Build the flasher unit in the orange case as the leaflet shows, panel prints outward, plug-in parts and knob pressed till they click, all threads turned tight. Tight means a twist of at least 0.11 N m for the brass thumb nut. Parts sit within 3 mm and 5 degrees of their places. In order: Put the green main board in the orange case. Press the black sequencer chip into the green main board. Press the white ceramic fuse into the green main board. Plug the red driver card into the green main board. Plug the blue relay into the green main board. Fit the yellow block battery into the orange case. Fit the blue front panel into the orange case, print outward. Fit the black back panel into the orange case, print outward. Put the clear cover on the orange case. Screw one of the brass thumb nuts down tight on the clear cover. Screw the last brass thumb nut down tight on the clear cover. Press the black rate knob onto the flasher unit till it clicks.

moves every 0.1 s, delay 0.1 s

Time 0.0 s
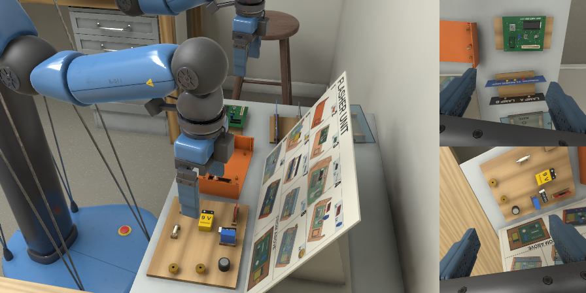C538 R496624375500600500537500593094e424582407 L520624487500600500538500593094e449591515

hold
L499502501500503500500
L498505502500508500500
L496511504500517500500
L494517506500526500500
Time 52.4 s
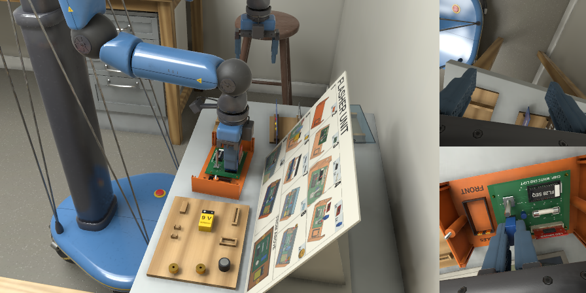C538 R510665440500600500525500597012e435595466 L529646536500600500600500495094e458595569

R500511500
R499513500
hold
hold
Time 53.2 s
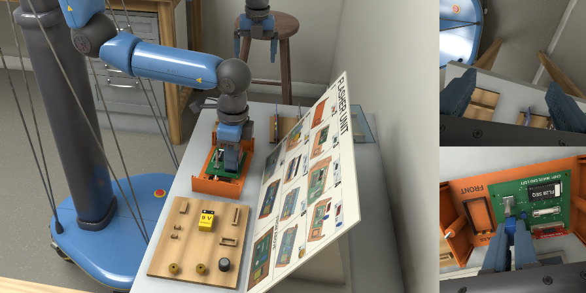C538 R510665439500600499525501597012e436595466 L528645536500600500600500495094e458595569

R500520500
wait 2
R500510500
R500502500500500500510
R500500500500500500507
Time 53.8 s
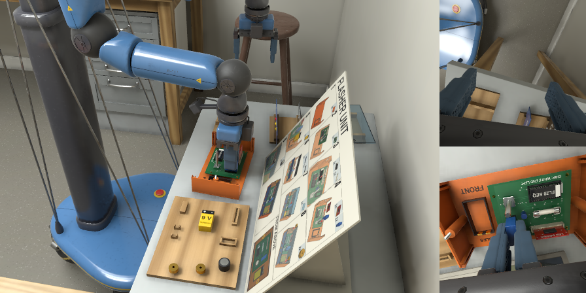C538 R510665439500600500525500597012e435595466 L529646536500600500600500495094e458595569

hold
hold
hold
hold
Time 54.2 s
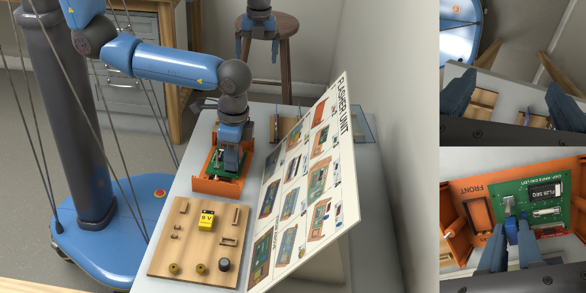C538 R510665440500600500525500597019e435595466 L529646536500600500600500495094e458595569

hold
R500497500
R500493500
R499486499
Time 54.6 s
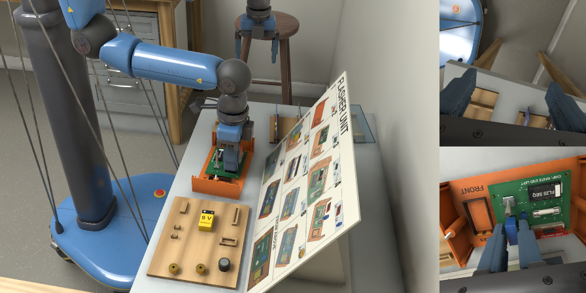C538 R510664439500600499525500597019e435595466 L529646535500600500600500495094e458595569

R498480496
R495478486
R491480474500499500540
R486486460500498500540
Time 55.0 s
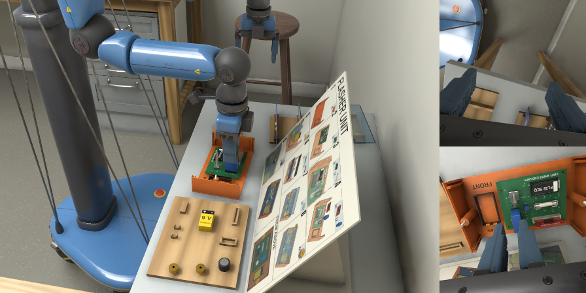C538 R508655435500600499524500597019e434595466 L529646536500600500600500495094e458595569

R482493449500497501540
R481499445500497501540
R481502446500498500540
R484505454500498500532
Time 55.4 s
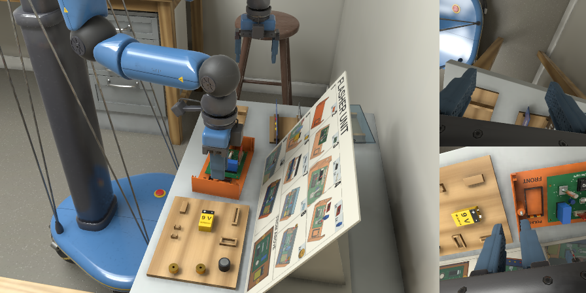C538 R499653410500600500520500598044e437595460 L529646535500600500600500495094e458595569

R488508466
R493508479499499500500
R496507490
hold
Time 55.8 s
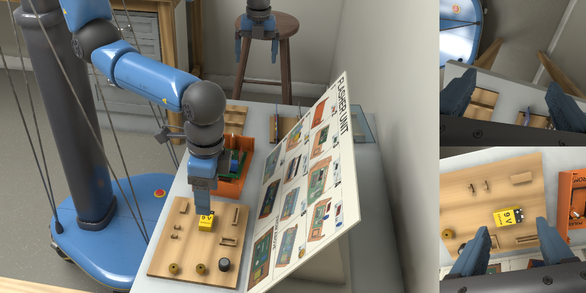C538 R496656400500600500519499598062e439594456 L529646535500600500600500495094e458595569

R500501500
hold
hold
R500504500500499500500
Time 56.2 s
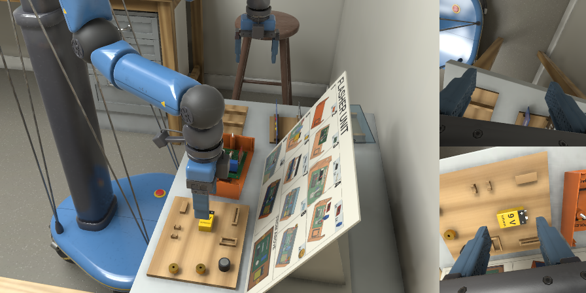C538 R496656400500600500519500598062e439594456 L529646536500600500600500495094e458595569

R500509500
R501514500500499500500
R501519500500498500500
R500519500
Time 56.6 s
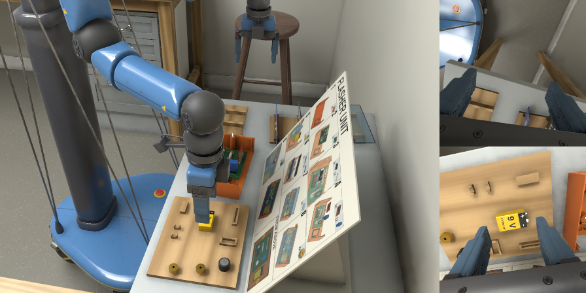C538 R496661400500600500517500599062e440594455 L529646536500600500600500495094e458595569

R500515500500499500500
R500509500
R500505500
hold
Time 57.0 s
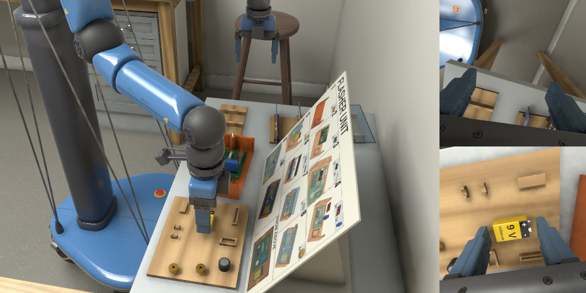C538 R496668399500600500515500599062e440593455 L529646535500600500600500495094e458595569

hold
R500500500
hold
R500500500500500500460
R500499500500500500460
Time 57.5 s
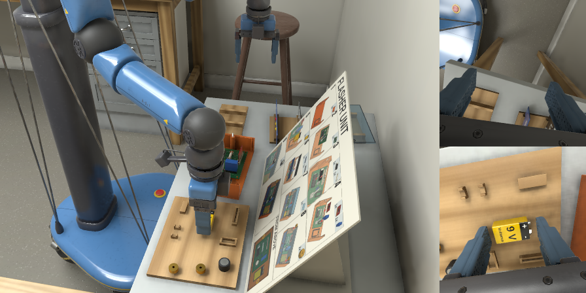C538 R496668399500600500515500599062e440593455 L529646535500600500600500495094e458595569

R500499500500500500460
R500500500500500500460
R499500500500500500490
R499500500500500500490
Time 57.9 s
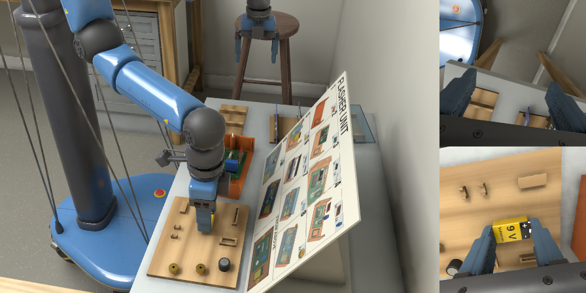C538 R496668399500600500515500599047e440593455 L529646536500600500600500495094e458595569

R500500500500500500490
R500498500
R500494501
R500486501
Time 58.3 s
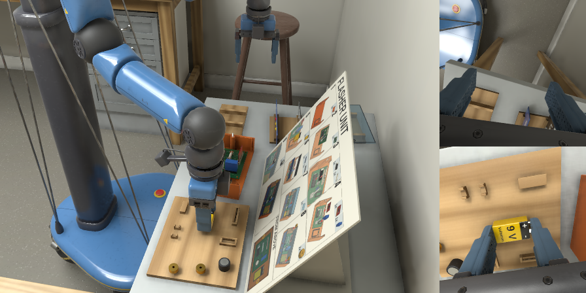C538 R496666399500600500515500599047e440593455 L529646535500600500600500495094e458595569

R500479501
R500472502500502500500
R501469504500506501500
R502473508500514501500
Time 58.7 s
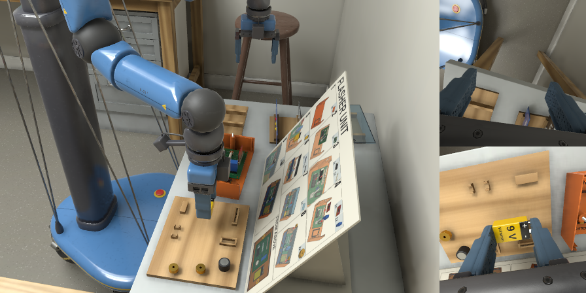C538 R496655401500600500520500598047e439594456 L529646535500600500600500495094e458595569

R503481514500523500500
R504490519500531500500
R505496523500536500500
R505499525500539500500
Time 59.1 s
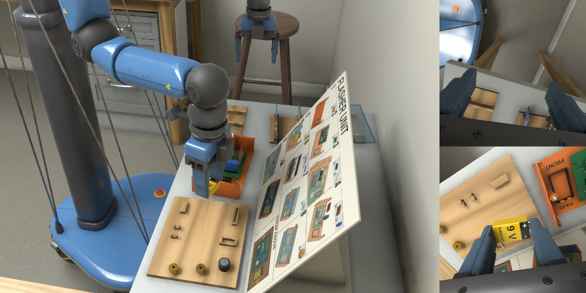C538 R498650410499600499566501575047e437595460 L529646535500600500600500495094e458595569

R505500525500540499500
R505500525500540499500
R505500525500540500500
R505501525501540500500
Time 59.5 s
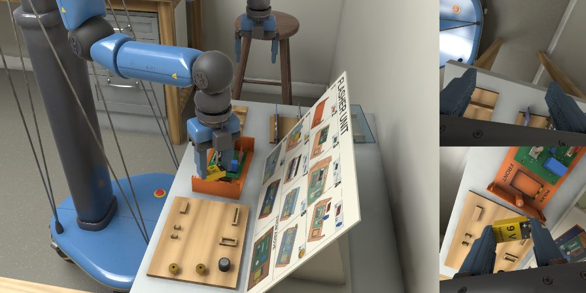C538 R501650421499600499597501524047e434595464 L529646536500600500600500495094e458595569

R505501523501538499500
R504503520500533500500
R503505516500525500500
R502505509500516500500
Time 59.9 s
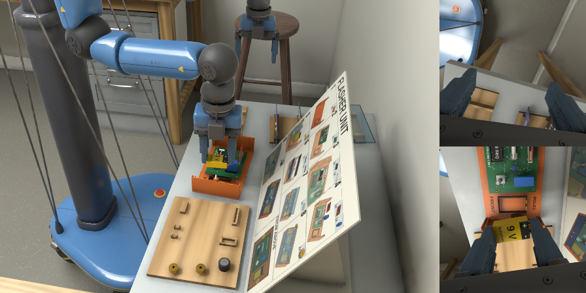C538 R502651429499600500598500482047e432596466 L529646536500600500600500495094e458595569

R501504505500508500500
R500502502500503500500
hold
hold
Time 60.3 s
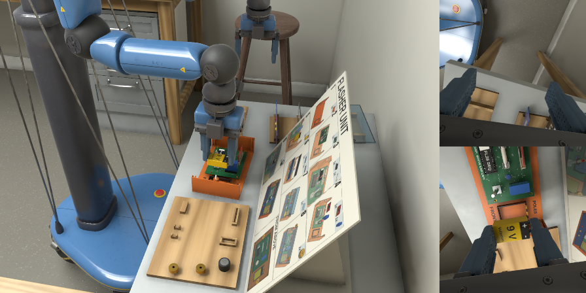C538 R502652430499600500597501475047e431596466 L529646535500600500600500495094e458595569

R500503500
R500508500501500499500
R500515500
R499520500
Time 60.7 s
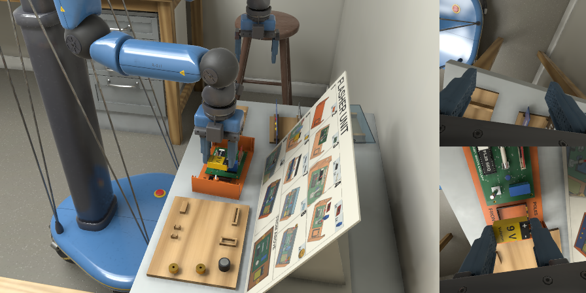C538 R502657430500600501597500475047e431596466 L529646536500600500600500495094e458595569

R500520499
R500518499
R500513500
R500507501
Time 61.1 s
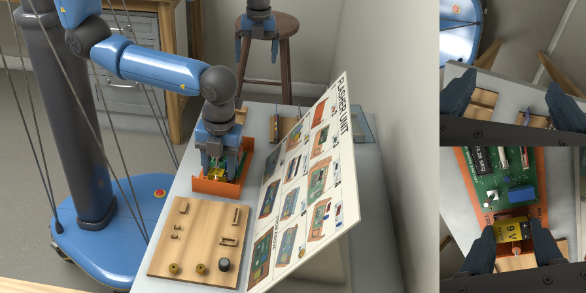C538 R502665430500600501597500475047e432596466 L529646535500600500600500495094e458595569

hold
hold
hold
R500501499
R500502499500499500500
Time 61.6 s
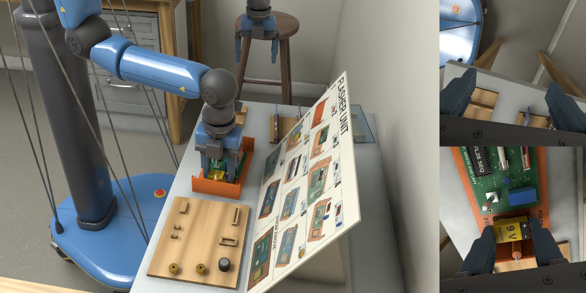C538 R502665430500600501597500475047e432596466 L529646536500600500600500495094e458595569

R500504500
R500505500
R500505500
R500506500
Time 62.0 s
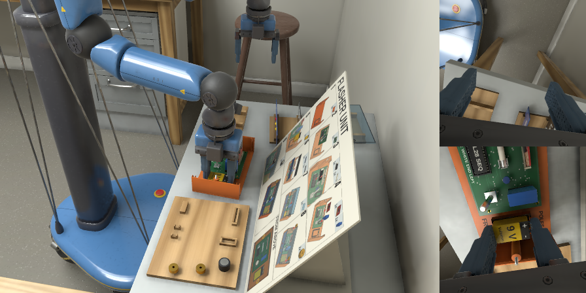C538 R502667430500600500597500475047e432595466 L529646536500600500600500495094e458595569

R500508500
R500510500
R500511500
R500511500
